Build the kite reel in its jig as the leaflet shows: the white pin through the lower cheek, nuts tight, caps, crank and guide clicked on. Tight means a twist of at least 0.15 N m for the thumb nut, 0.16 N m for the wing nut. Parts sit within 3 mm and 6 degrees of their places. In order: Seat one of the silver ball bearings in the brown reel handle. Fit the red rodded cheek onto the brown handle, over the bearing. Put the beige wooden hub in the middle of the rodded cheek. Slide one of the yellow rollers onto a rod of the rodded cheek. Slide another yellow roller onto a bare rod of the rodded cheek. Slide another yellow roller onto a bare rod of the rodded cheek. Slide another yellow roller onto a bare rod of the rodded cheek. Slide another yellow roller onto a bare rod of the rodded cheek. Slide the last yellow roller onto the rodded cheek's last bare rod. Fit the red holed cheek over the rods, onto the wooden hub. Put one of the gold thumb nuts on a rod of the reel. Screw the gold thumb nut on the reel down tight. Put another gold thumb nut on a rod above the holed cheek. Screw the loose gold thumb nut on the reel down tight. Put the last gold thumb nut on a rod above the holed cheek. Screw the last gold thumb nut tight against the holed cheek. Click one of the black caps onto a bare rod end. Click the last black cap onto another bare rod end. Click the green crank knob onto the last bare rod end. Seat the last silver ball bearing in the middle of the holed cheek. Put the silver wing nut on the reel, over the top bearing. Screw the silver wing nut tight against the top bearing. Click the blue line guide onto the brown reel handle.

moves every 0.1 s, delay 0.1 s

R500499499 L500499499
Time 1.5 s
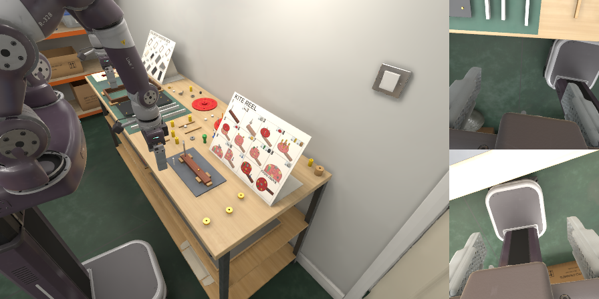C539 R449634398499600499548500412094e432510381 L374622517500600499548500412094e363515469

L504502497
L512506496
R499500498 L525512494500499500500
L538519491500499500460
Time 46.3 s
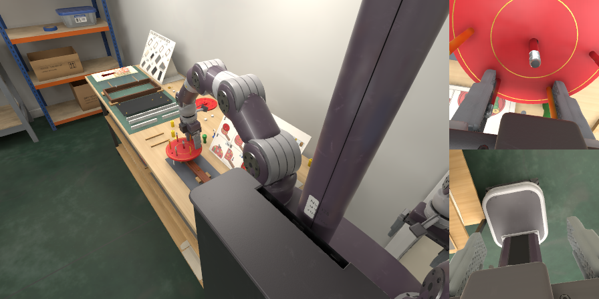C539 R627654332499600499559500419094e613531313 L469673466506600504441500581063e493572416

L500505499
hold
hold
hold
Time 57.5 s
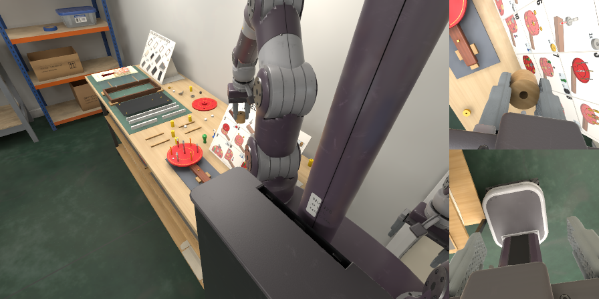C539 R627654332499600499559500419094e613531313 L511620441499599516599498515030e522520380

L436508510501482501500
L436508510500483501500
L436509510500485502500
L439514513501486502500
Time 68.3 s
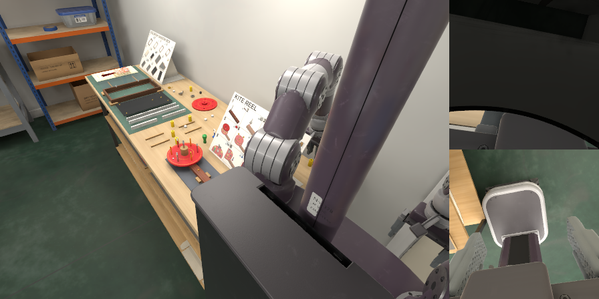C539 R627654332499600499559500419094e613531313 L600675451513599509559500419028e569563409

hold
hold
L499506499
L499513499
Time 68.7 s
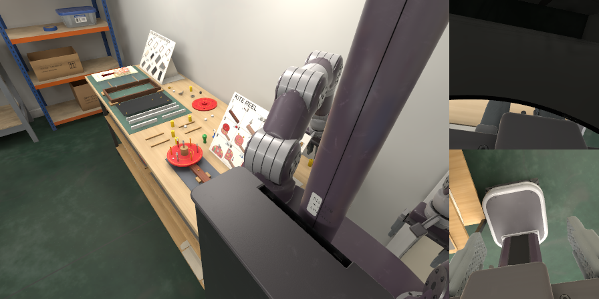C539 R627654332499600499559500419094e613531313 L600675451513599509559500419028e569563410

L499519499
L499521499
L499518498
L500511499
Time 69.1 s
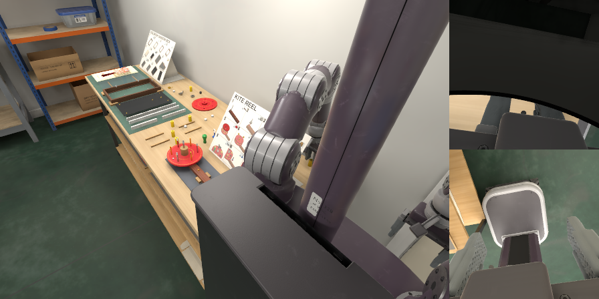C539 R627654332499600499559500419094e613531313 L600684451513599509559500419028e570570411

L500504499
hold
hold
L499499499500500500471
hold
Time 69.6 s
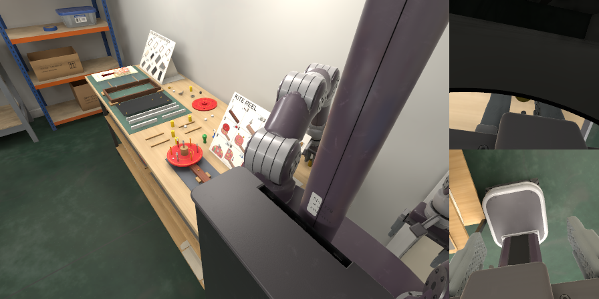C539 R627654332499600499559500419094e613531313 L600686451513599509559500419028e570572412

hold
hold
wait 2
L500488499
L500476499
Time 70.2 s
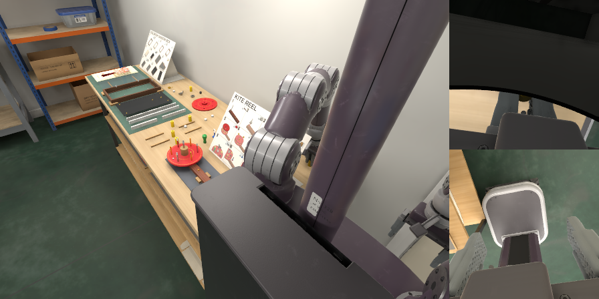C539 R627654332499600499559500419094e613531313 L600685451513599509559500419016e570570411

L500460498
L499446498
L499438498
L499436498
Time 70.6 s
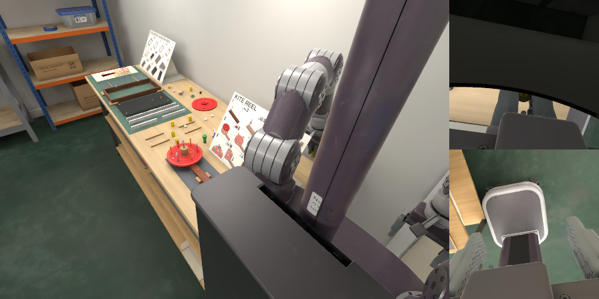C539 R627654332499600499559499419094e613531313 L600666451513599510559500419016e566554406

L500436499
L498437498
L493437494
L486438489
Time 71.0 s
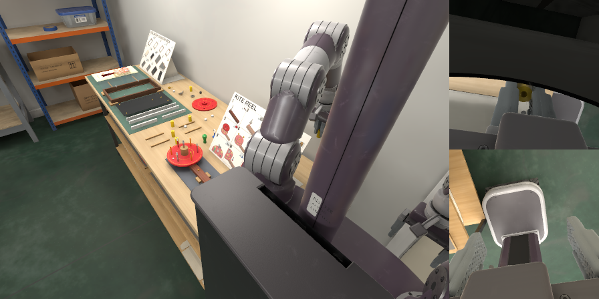C539 R627654332499600499559499419094e613531313 L599639450513599510559500419016e560537397

L481439486
L477444485499498501500
L463460485499493501500
L449479485499487501500
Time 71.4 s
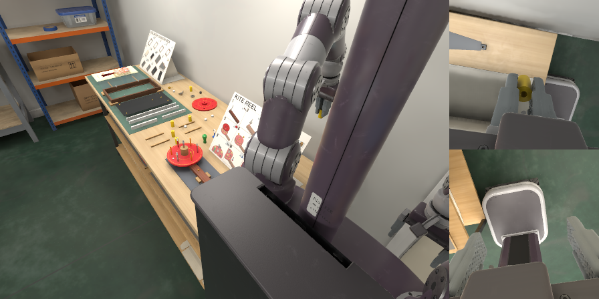C539 R627654332499600499559500419094e613531313 L592617446513599510560500420016e552526388

L441494486499483501500
L438504487499481501500
L436508488500479501500
L436508487500477501500
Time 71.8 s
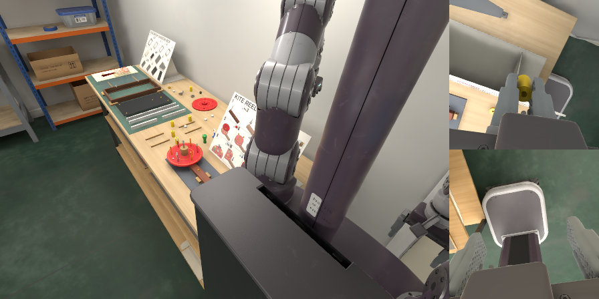C539 R627654332499600499559500419094e613531313 L569612440511599512577499436016e540519378

L436507487499476501500
L436507487499475502500
L436508487499474502500
L436508487500474501500
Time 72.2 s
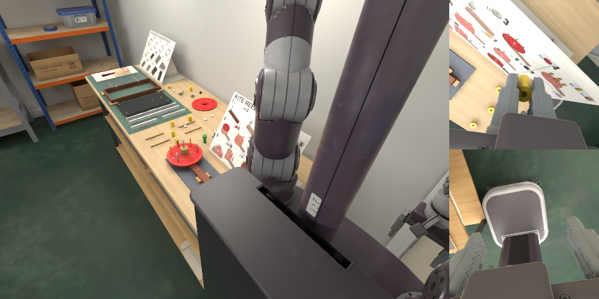C539 R627654332499600499559500419094e613531313 L538616434506599515596499471016e530516370

L436509487500475501500
L436510489499475502500
L436512493499475502500
L436514498500475502500
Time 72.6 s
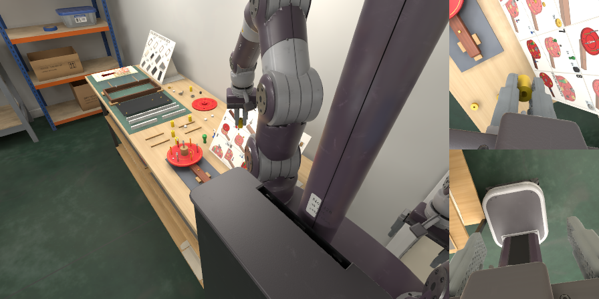C539 R627654332499600499559500419094e613531313 L514620430501599516600498503016e525517370

L438518504500477502500
L440522511500479502500
L445528517500480501500
L451534521500482501500
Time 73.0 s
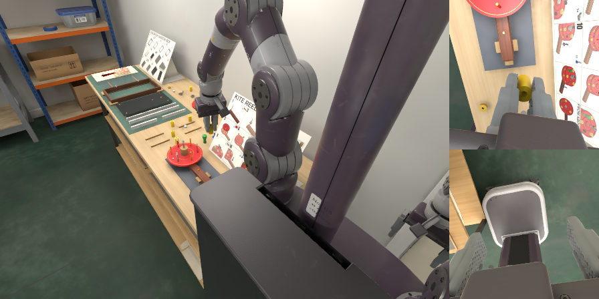C539 R627654332499600499559500419094e613531313 L488628432496599515593499536016e514522380

L461540525500488502500
L471545527501493502500
L480543524
L486537518
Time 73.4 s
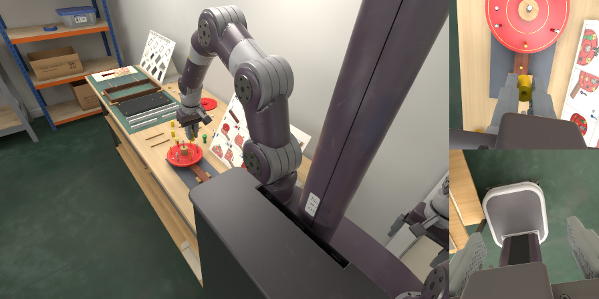C539 R627654332500600499559500419094e613531313 L470648444493599512584500554016e499541399

L493527510
L497517503
L500508500
hold
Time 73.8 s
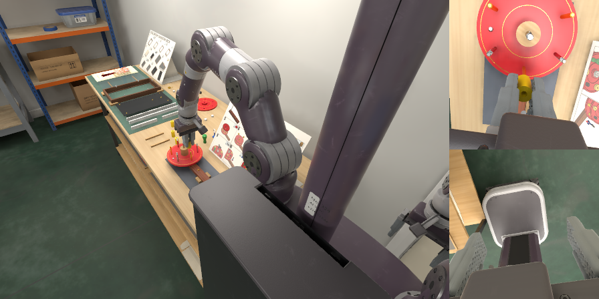C539 R627654332499600499559500419094e613531313 L467658448492599513584500554016e496547403

hold
L500499499
L500500499
L502504498
L504508497
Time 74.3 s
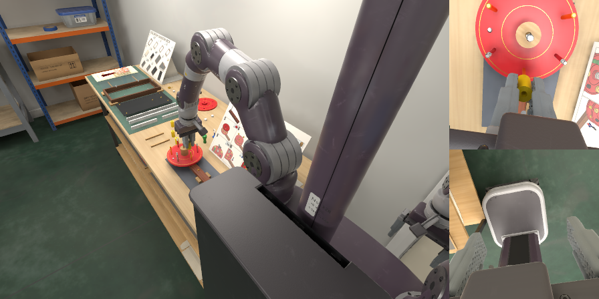C539 R627654332499600499559499419094e613531313 L467659448492599513584500554016e496548403

L503508498
L501507499
L501509499
L500511499
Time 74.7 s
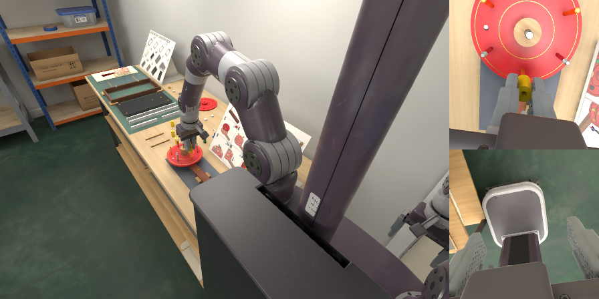C539 R627654332499600499559500419094e613531313 L468663447492599513584500554016e496550404

L500507499
hold
hold
hold
L500505499
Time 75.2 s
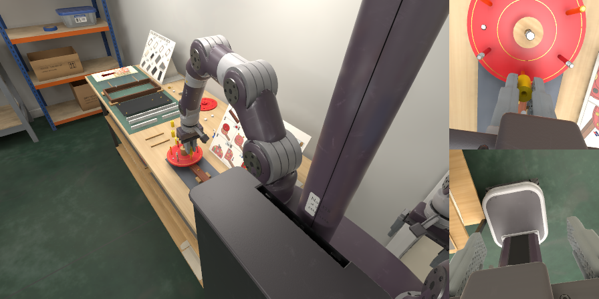C539 R627654332499600499559499419094e613531313 L468666447492599513584500554016e495552405

L500511499
L500516499
L500518499
L500514499
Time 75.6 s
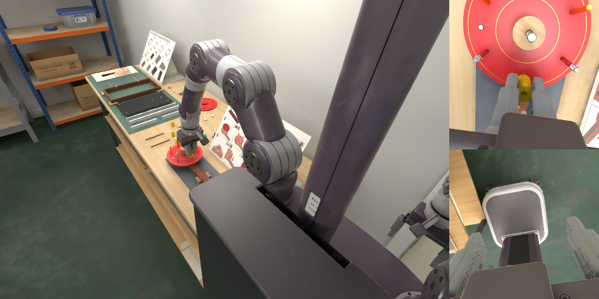C539 R627654332499600499559500419094e613531313 L468670447492599513584500554016e494556407

L500508499
L500504499
hold
hold
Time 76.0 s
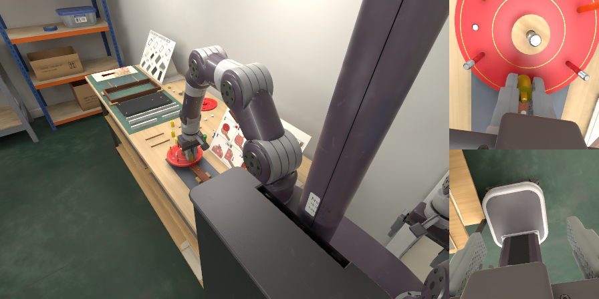C539 R627654332499600499559500419094e613531313 L468675447492599513584500554016e493559408

hold
L501499499500500500515
L501499499500500500511
hold
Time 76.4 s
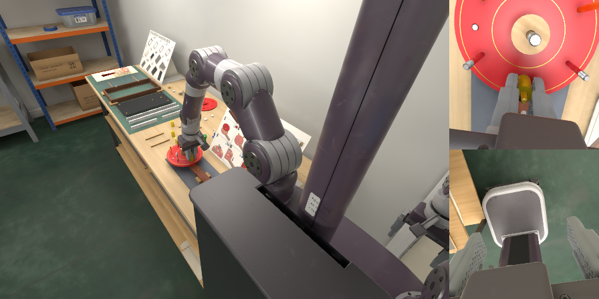C539 R627654332500600499559499419094e613531313 L468675447492599513584500554029e493559408

hold
hold
hold
L500489499
L500477499
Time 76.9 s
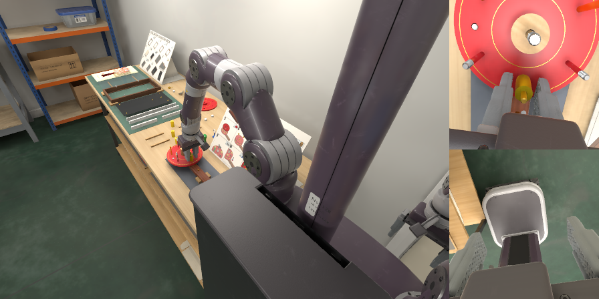C539 R627654332500600499559499419094e613531313 L468675447492599513584500554027e493559408

L502461498
L509451497499502499500
L529460493498506498500
L548476489496510498507
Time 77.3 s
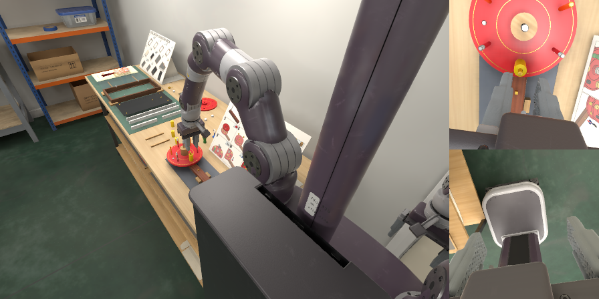C539 R627654332500600499559499419094e613531313 L471658447492599513585499552027e497548403

L559487487495513498500
L562491485494514497500
L562492484494514497500
L560493485494514497500
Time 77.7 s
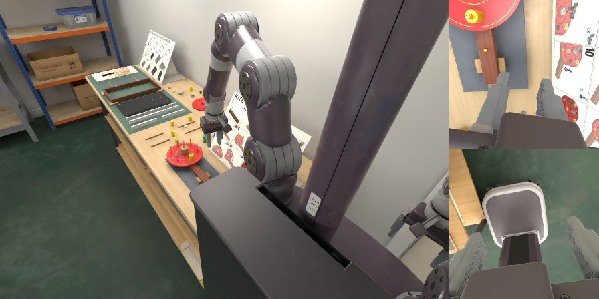C539 R627654332500600499559499419094e613531313 L496652441497600507594500535034e510538400

L554494486495511498500
L544495488496508498500
L531496492497505498500
L519497495499503499500
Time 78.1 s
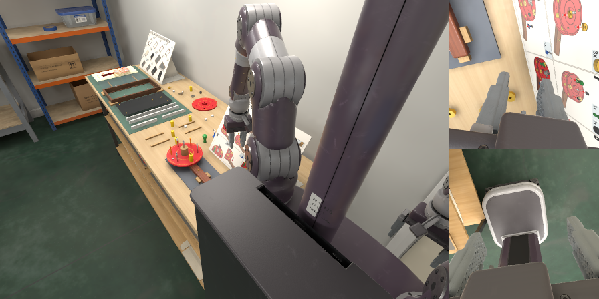C539 R627654332499600499559499419094e613531313 L518650436499600501598501520034e524533398

L509498497500502499500
hold
hold
hold
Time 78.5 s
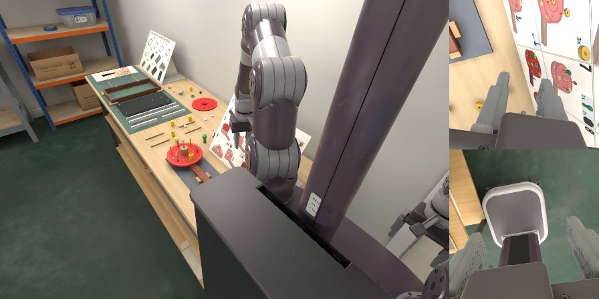C539 R627654332499600499559499419094e613531313 L521650436500600500598500519034e525533398

B497500498
B489499494
B477499488
B465499482
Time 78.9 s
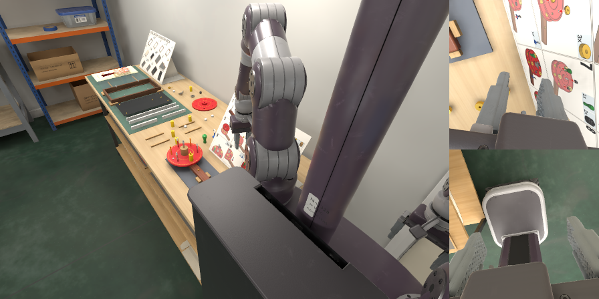C539 R625654328499600499557499418094e609531308 L520650434500600500599500517034e522533395

B455499476
B446499472
B440499469
B437499467
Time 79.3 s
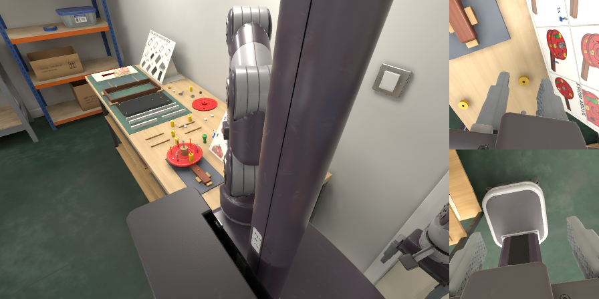C539 R607654307499600499550500413094e591531289 L511650421500600500600500509034e512533383

B436499466
B437499466
L500499499 B441499469
B448499473
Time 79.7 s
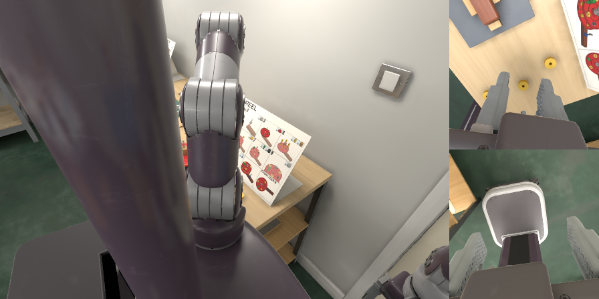C539 R587654287499600499542500409094e573531274 L502649409500600500600500500034e501533373

B456499477
B466499481
B477499487
B489500495
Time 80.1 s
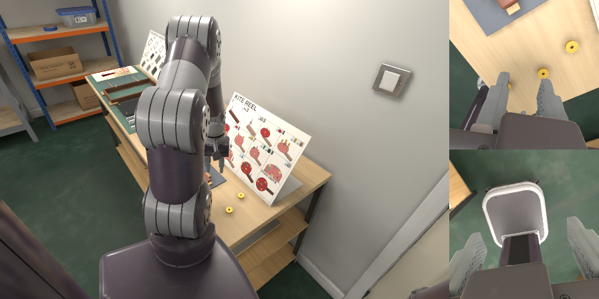C539 R571654274500600499536500407094e555531260 L495649401500600501600500493034e491533365

hold
hold
hold
hold
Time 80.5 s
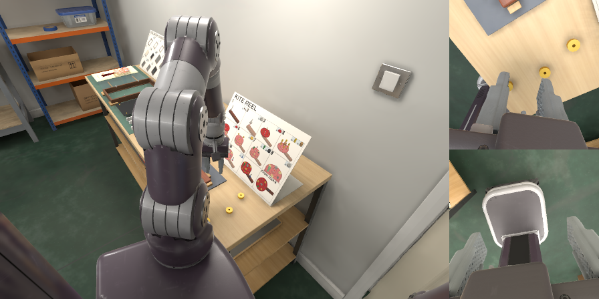C539 R571654274499600499536499407094e552531258 L495650401500600500600500493034e489533364

hold
hold
B498502498
B494504495
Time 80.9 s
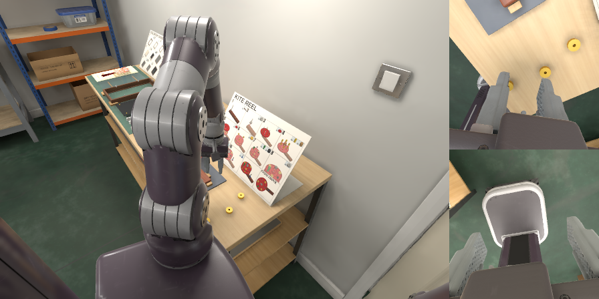C539 R571654273499600499536500407094e552531258 L495650401500600500600500492034e489533364

B491507493
B487509490
B484512487
B481514485
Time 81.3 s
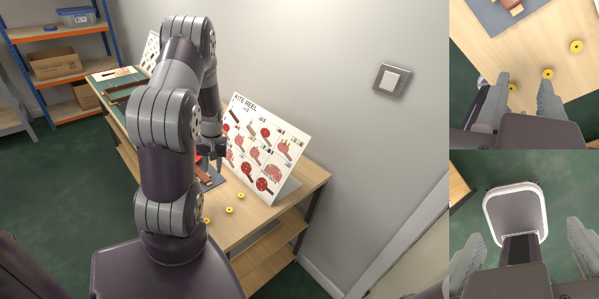C539 R566654273499600499533500406094e547531258 L493650402500600500599500490034e486533365

B478517483
B475519480
B472522477
B469524475
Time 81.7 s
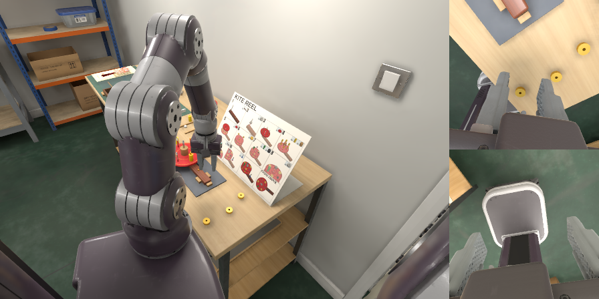C539 R552654272499600499527500404094e531531259 L487650406500600500599500483034e478533369

B466526473
B464528471
B461530469
B459532467
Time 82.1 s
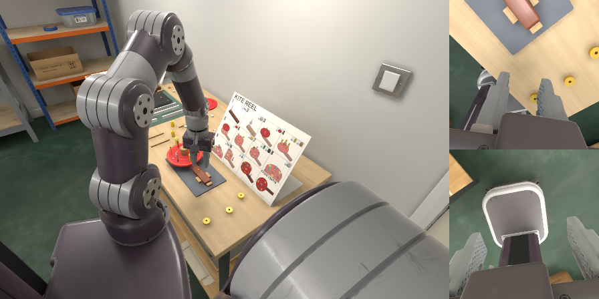C539 R533654272499600499518500402094e511531261 L480649411500600500597500475034e468533375

B456534465
B454536463
B452538461
B451539460
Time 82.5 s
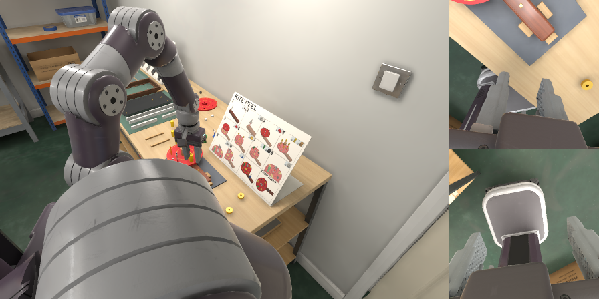C539 R509654274499600500507500400094e486531266 L472649418500600500593500464034e456533384

B449541458
B447542457
B446543456
B444544455
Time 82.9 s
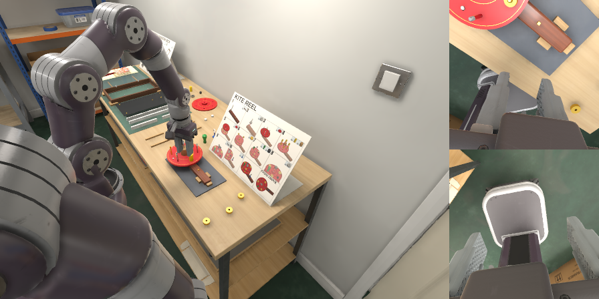C539 R482654281499600500494500400094e458531275 L464650428500600500588500452034e444533397

B443545454
B443546453
B443546453
B442546453
